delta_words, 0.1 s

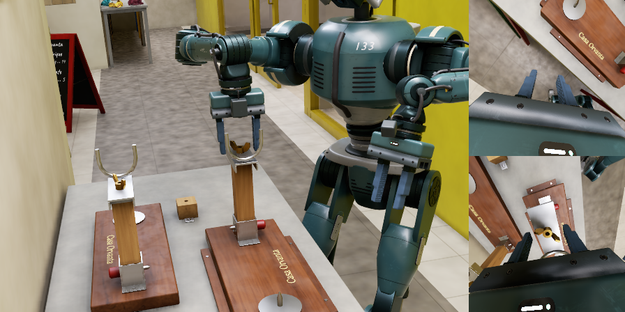R -14 407 1175, 0 100 0, 99 0 14, 62. L 263 471 1001, -27 94 -22, -63 0 77, 40. Base. Camera 1477, -2 34 94, 100 6 0

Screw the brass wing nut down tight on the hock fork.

R right 1 ccw 30 L right 0 B500500500
